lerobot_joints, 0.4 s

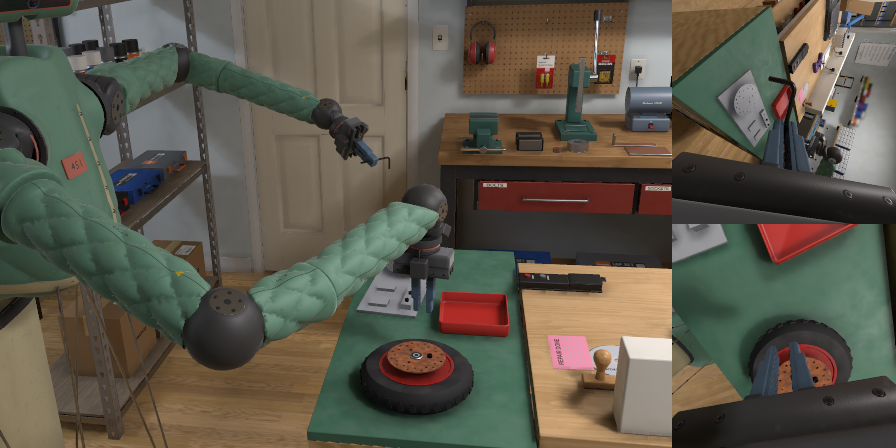R joints 68 28 -73 89 -110 95 -16, 838 -54 125, 0 0 -100, 96 -27 0, 15. L joints -8 92 -7 110 -40 26 22, 716 531 252, 63 -60 -48, 28 -40 87, 4. Torso joints 811. Base. Camera 798 -1341 809, -9 93 -37, 100 8 -4
{"right_j1.pos": 67.5, "right_j2.pos": 27.6, "right_j3.pos": -72.7, "right_j4.pos": 89.5, "right_j5.pos": -110.3, "right_j6.pos": 95.4, "right_j7.pos": -16.5, "right_grip.pos": 13, "left_j1.pos": -8.1, "left_j2.pos": 92.0, "left_j3.pos": -7.0, "left_j4.pos": 109.7, "left_j5.pos": -39.9, "left_j6.pos": 25.5, "left_j7.pos": 22.0, "left_grip.pos": 4, "t1.pos": 811.2, "forward.pos": 0.0, "left.pos": 0.0, "turn_left.pos": 0.0}

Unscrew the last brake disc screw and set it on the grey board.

{"right_j1.pos": 65.2, "right_j2.pos": 33.6, "right_j3.pos": -70.4, "right_j4.pos": 90.2, "right_j5.pos": -110.9, "right_j6.pos": 94.5, "right_j7.pos": -4.1, "right_grip.pos": 13, "left_j1.pos": -8.2, "left_j2.pos": 91.7, "left_j3.pos": -6.7, "left_j4.pos": 109.5, "left_j5.pos": -40.1, "left_j6.pos": 25.8, "left_j7.pos": 22.0, "left_grip.pos": 0, "t1.pos": 811.2, "forward.pos": 0.1, "left.pos": -0.1, "turn_left.pos": 0.0}
